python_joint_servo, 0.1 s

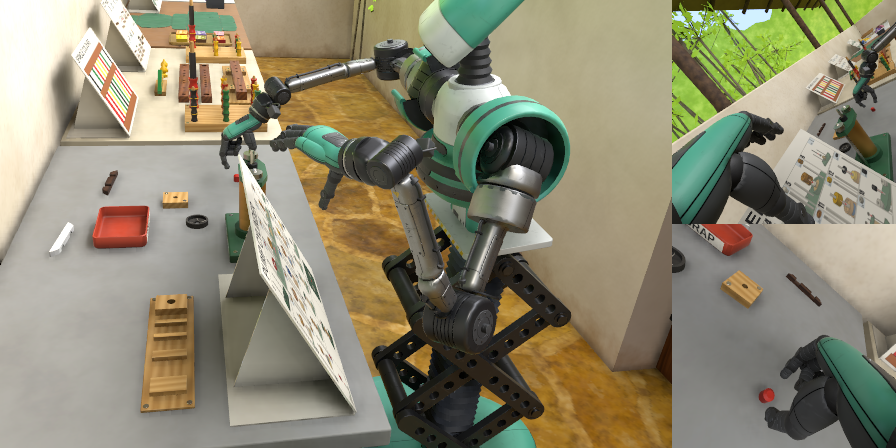R joints 121 93 -126 108 72 -43 24, 487 -435 868, 0 2 -100, 100 0 0, 24, tips 15 19 124, 15 74 125, 6 43 75, -10 41 66, -21 39 60. L joints 30 27 25 129 92 -94 -20, 410 206 1118, 31 -52 -80, -41 69 -60, 96, tips 15 12 123, 21 -106 124, 4 -106 125, -13 -107 122, -28 -104 102. Torso joints 230. Base. Camera 578 1174 1536, -20 -86 -46, -98 19 7
right.servo_j([2.103, 1.617, -2.191, 1.885, 1.249, -0.744, 0.416])
right.gripper.move(0.024)
right.move_thumb(0.015, 0.019, 0.124)
right.move_index(0.015, 0.074, 0.125)
right.move_middle(0.006, 0.043, 0.075)
right.move_ring(-0.010, 0.041, 0.066)
right.move_little(-0.021, 0.039, 0.060)
left.servo_j([0.517, 0.463, 0.443, 2.251, 1.601, -1.645, -0.354])
left.gripper.move(0.096)
left.move_thumb(0.015, 0.012, 0.123)
left.move_index(0.021, -0.106, 0.124)
left.move_middle(0.004, -0.106, 0.125)
left.move_ring(-0.013, -0.107, 0.122)
left.move_little(-0.028, -0.104, 0.102)
torso.move(0.230)
base.move(0.000, 0.000, 0.000)

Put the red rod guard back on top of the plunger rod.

right.servo_j([2.089, 1.605, -2.199, 1.873, 1.244, -0.722, 0.423])
right.gripper.move(0.025)
right.move_thumb(0.015, 0.020, 0.124)
right.move_middle(0.006, 0.044, 0.075)
